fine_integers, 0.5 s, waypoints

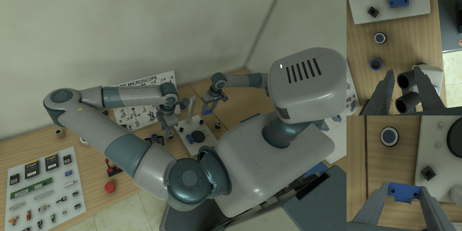R 491 -230 86, 0 1 -100, 8 100 1, 57. L 396 126 205, 0 -1 -100, -100 1 0, 38. Base. Camera -17 360 909, 54 -35 -77, -46 -88 8
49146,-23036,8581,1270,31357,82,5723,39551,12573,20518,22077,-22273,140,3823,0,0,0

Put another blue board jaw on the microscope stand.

42748,-20114,9598,-11613,29152,-13,4723,40417,27672,19854,22007,-22382,-18,3823,9,-4,0
